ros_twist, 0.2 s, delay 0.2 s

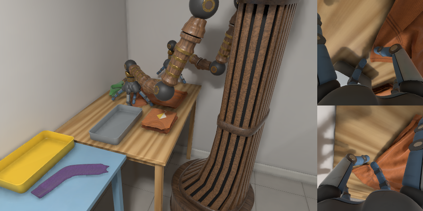R 605 -261 874, 1 0 -100, 5 100 0, 12, tips 0 -16 179, 145 0 159, 0 16 179, -144 0 159. L 605 193 819, 1 0 -100, 40 -92 1, 40, tips 0 30 179, 146 0 157, 0 -30 179, -146 0 157. Base. Camera -452 1206 1580, 55 -69 -47, -77 -63 2

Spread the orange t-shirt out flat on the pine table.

right_twist: {linear: {x: -0.005, y: 0.001, z: 0.002}, angular: {x: 0.00, y: 0.00, z: 0.00}}
right_gripper: {position: 0.016}
right_thumb: {thumb_x: 0.000, thumb_y: -0.012, thumb_z: 0.000}
right_index: {index_x: 0.000, index_y: 0.000, index_z: 0.000}
right_middle: {middle_x: 0.000, middle_y: 0.019, middle_z: 0.000}
right_ring: {ring_x: 0.000, ring_y: 0.000, ring_z: 0.000}
left_twist: {linear: {x: 0.000, y: 0.000, z: 0.000}, angular: {x: 0.00, y: 0.00, z: 0.00}}
left_gripper: {position: 0.042}
left_thumb: {thumb_x: 0.000, thumb_y: 0.000, thumb_z: 0.000}
left_index: {index_x: 0.000, index_y: 0.000, index_z: 0.000}
left_middle: {middle_x: 0.000, middle_y: 0.000, middle_z: 0.000}
left_ring: {ring_x: 0.000, ring_y: 0.000, ring_z: 0.000}
cmd_vel: {linear: {x: 0.000, y: 0.000}, angular: {z: 0.00}}
